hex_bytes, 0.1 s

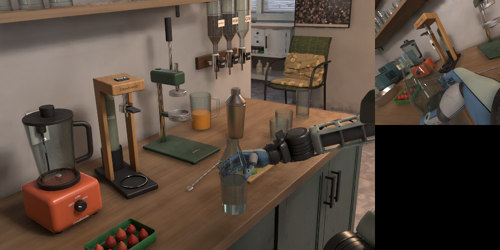R 109 514 1038, -64 34 -69, -74 0 68, 73, tips 12 -2 104, 17 86 105, 3 81 105, -10 80 103, -23 80 90. Camera 634, -2 33 94, 100 5 0

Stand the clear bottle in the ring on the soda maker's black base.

8938387F4800800800487800800800800800800800800800800800800800800800
